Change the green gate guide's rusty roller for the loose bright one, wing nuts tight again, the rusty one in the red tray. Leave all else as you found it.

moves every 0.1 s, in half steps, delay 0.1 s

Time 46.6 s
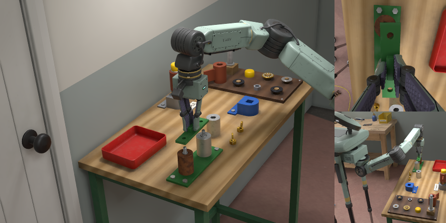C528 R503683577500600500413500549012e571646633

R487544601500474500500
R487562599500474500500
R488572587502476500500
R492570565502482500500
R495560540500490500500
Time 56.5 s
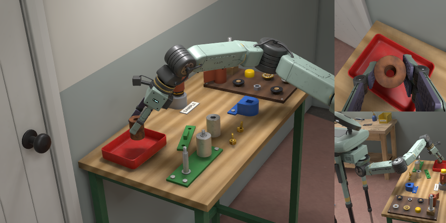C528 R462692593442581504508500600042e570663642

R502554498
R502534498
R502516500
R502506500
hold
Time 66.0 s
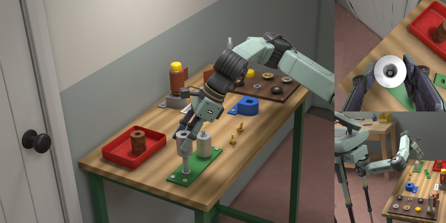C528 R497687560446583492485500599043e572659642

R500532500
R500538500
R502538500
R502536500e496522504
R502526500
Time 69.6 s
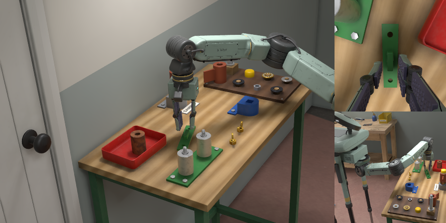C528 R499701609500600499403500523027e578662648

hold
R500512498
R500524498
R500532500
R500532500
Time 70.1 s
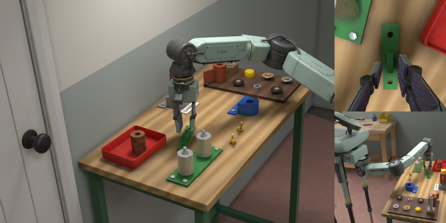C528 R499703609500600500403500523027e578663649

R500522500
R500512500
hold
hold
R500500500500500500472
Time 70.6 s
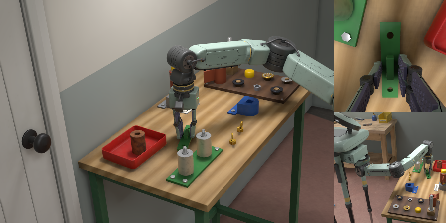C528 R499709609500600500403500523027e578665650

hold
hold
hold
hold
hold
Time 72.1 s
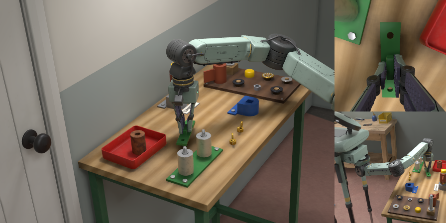C528 R499703609500600500403500523012e578663649

hold
R503488490500504500500
R504474474500506500500
R507454449502512500500
R511442427502518500500
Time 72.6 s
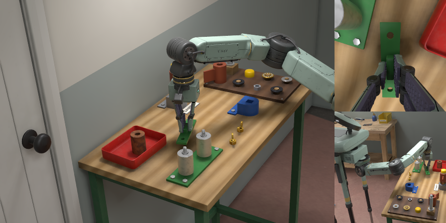C528 R500700605500600500404500527012e577661648

R512436413500522500500
R514436403498524500500
R514446407500524500500
R512454409500524500500
R509472429500518500500
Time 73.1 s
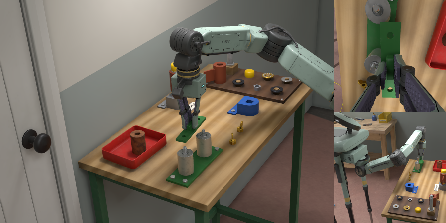C528 R503684580500600501412500547012e571650636

R509488447500514500500
R504506474
R501514490498502500500
R500510498
hold
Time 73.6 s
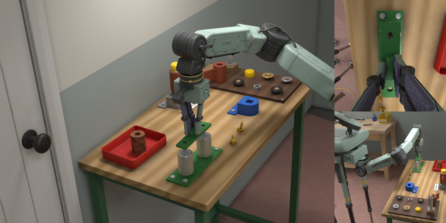C528 R505684571500600500416500554012e568647630

hold
R500500500
R500504500
R500506500
R500508500
R500510500
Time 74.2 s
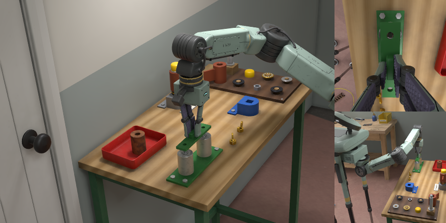C528 R505686571500600500416500554012e567648631

R500512500
R500512500
R502510500
R500508502
R500508502
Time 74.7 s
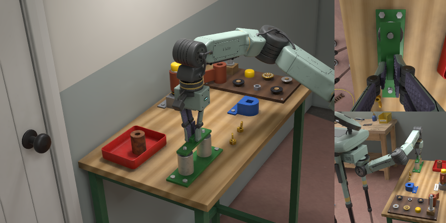C528 R505689571500600500416500554012e567649632

hold
hold
R500502498500500500512
hold
hold
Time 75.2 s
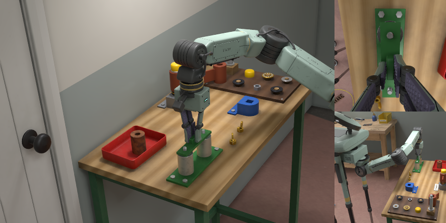C528 R505690571500600500416500554013e567650632

hold
hold
hold
R500498500500500500510
R500484500
R502470504
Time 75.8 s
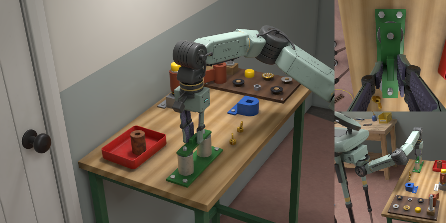C528 R505690571500600500416500554025e567650632

R511466513
R524470528500498500500
R546482553500494500500
R563496576500490500500
R574510589500490500500
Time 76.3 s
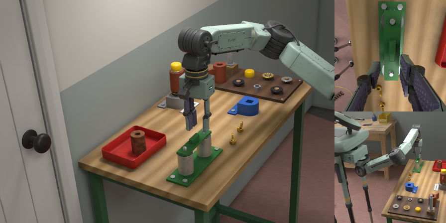C528 R510683577500600500415500553034e573647637

R578520595500488498500
R580534595500488498500
R578546593500490498500
R576556591502490498500e604534557
R570558584502490498500e605526545
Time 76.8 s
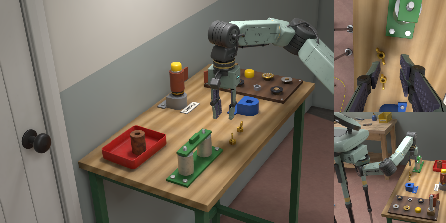C528 R531690602499600500410499544034e597655658

R550548559500492498500e574526529
R530534536
R515520517500498498500
R504506506
hold
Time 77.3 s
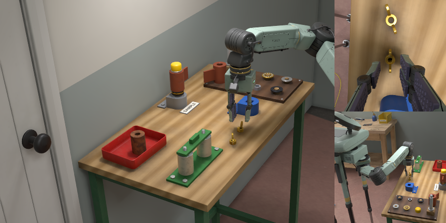C528 R543701616500600500408500538034e616662665

hold
R500514500
R500530500
R500540500500502500500
R500538500
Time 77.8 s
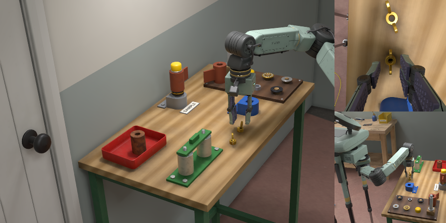C528 R543704616500600500408500538034e616664666

R500528500
R500514500
R500504500
hold
R500500500500500500466
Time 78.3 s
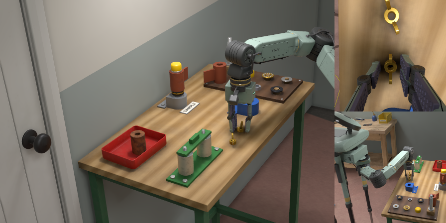C528 R543710616500600500408500539034e616666667

hold
hold
hold
hold
hold
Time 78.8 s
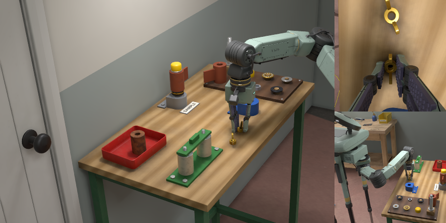C528 R543710616500600500408500539019e616666667

R498498500
R500490500
R500482500
R500478500
R500478498
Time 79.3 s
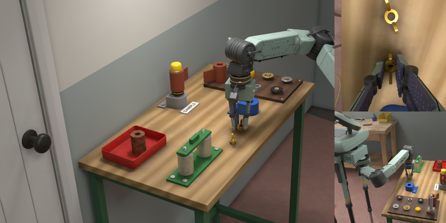C528 R543708616500600500408500539019e616665666

R500486498
hold
hold
R491494491
R478484477
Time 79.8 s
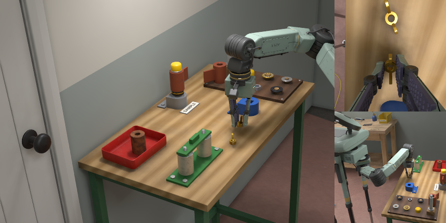C528 R543705616500600500408500539019e616664666

R459468455
R441456434500498500500
R431450422
R426448419
R426444417
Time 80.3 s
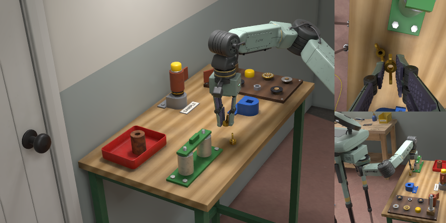C528 R528695600501600500408501538019e598656658

R429448421500498502500
R439460432
R457476451
R474496474
R489512491
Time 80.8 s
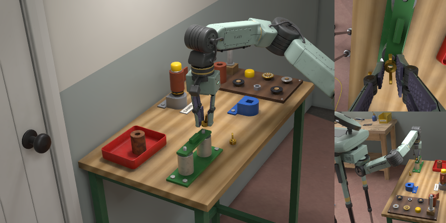C528 R513684582501600501407500537019e578647641

R498512498
hold
hold
R500504500
R500508500
R500508502
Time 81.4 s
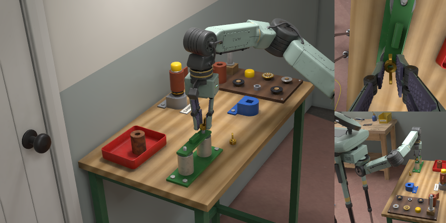C528 R512686582500600500407500537019e577648640

R500508502
R500508500
R500508500500508500500
R500504500500544500500
R500504500500584500500e506490498
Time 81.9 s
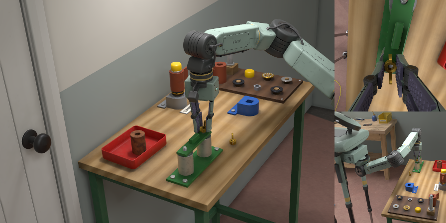C528 R512688582500600500408500540019e577649641

R500504500500604500500e502496500
R500504502500606500500e498502500
R500504502500610500500e500500500
R500504502500610500500e498502500
R500504502500608500500e500500500
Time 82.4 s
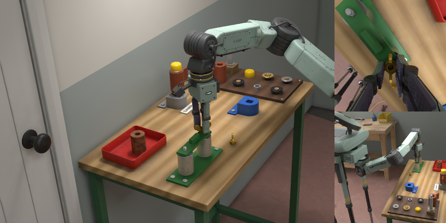C528 R512688581500600500474500596019e577647641

R500504502500600498500e502498500
R500504504500562498500
R500504504500524500500
hold
hold
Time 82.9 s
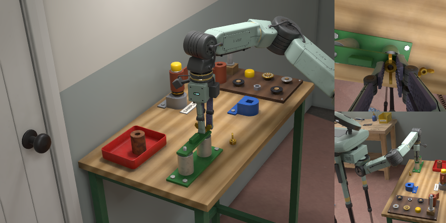C528 R512688581500600500540501592019e578646641

R500500500
hold
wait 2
R500500502500500500510
R500500502500500500509
hold
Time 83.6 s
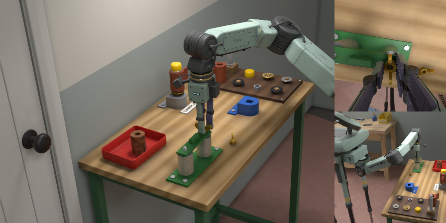C528 R512688581500600500541501591023e578646641

hold
hold
R500490500
R500476502500500498506
R502462504502496500500
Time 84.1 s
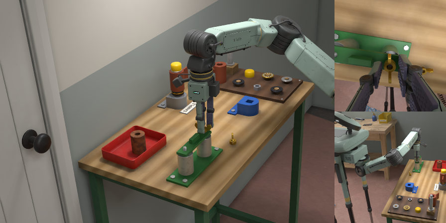C528 R512687582500600500541500591028e578646640

R506454504502488500500
R515456509500468500500
R523468519500444500500
R532484526500422500500
R538494528500406498500
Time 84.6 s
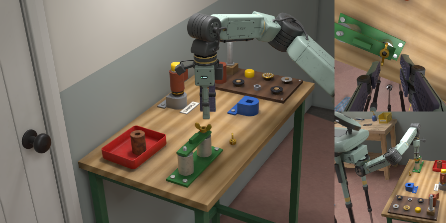C528 R516676585500600500510500600034e580644640

R542510529500398498500
R542526531500396500500e527538540
R542544531500398500500e543524541
R542558529500396498500e549522541
R540572529500402498500e547530539
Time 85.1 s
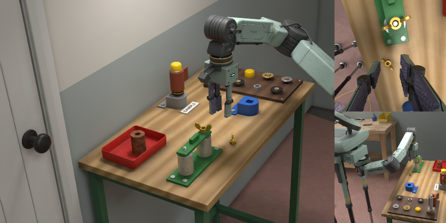C528 R527683593499600500424499565034e587653651

R536580528500410500500e549530537
R529570520500428500500e538528530
R519548513500456500500e519526517
R508530505500476498500
hold
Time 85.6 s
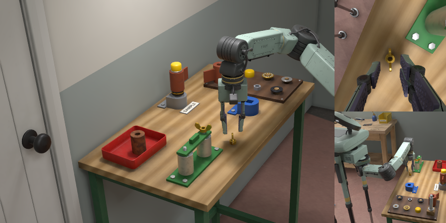C528 R535701598500600500400500506034e597661660

hold
hold
R500514500
R500530500500502500500
R500540500
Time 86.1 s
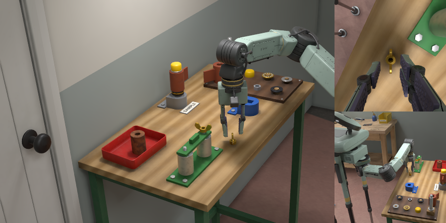C528 R535703598500600500400500504034e597662660

R500538500
R500528500
R500514500
hold
R500502500
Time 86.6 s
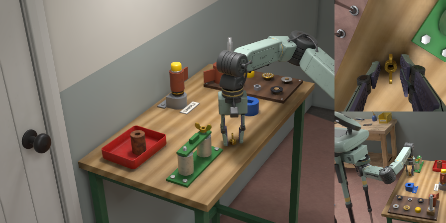C528 R535710598500600500400500505034e598666661

R500500500500500500466
hold
hold
hold
hold
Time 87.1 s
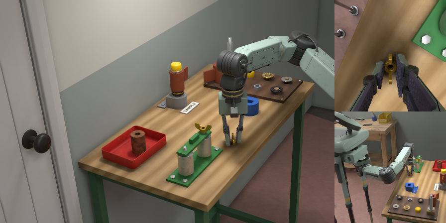C528 R535710598500600500400500505020e598666661

hold
hold
R500492500
R500482500
R500476500
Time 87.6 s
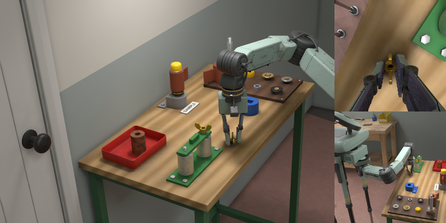C528 R535709598500600500400500505019e598666661

R500478500
R500486500
hold
hold
hold
R491478493500502500500
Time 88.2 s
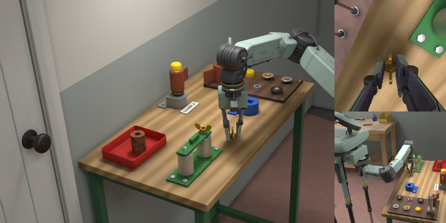C528 R535705598500600500400500505019e598664661

R483450483500504500500
R468422468500508500500
R455404453500512500500
R446402443502514500500
R442410438502516502500
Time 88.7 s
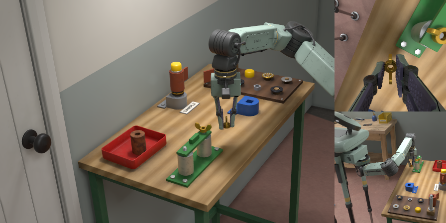C528 R528690592500600500401500511019e589654653

R440430436500516502500
R438450436500516502500
R438474438500516502500
R440498440500516502500
R440520438500516502500
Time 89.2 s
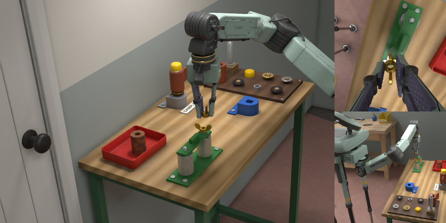C528 R512673575501600501403500526019e574642633

R442536442500514502500
R453548453498512502500
R466552468498510502500
R481544483
R493534492
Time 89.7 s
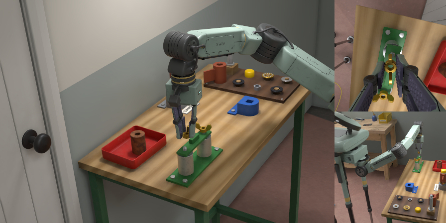C528 R499681561500600500407500538019e562645620

R500518500500500500500
R500506502
hold
hold
R500504500
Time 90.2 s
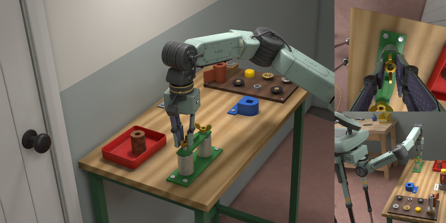C528 R498686560500600500408500538019e561647620

R500508500
R500508500
R500508500
R500508500
R500508500500508500500
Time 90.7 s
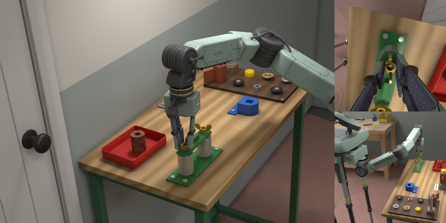C528 R498688560500600500408500538019e561647621

R500504500500544500500
R500506500500584500500e498502502
R500506500500604500500
R500506500500606500500e502496500
R500506502500606500500e498506502
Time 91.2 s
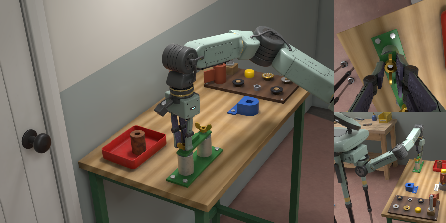C528 R498688560500600500447500585019e561646621

R500506502500608498500
R500506502500608498500e496506500
R500506502502600500500
R500504502500562500500e498502500
R500504504500524498500
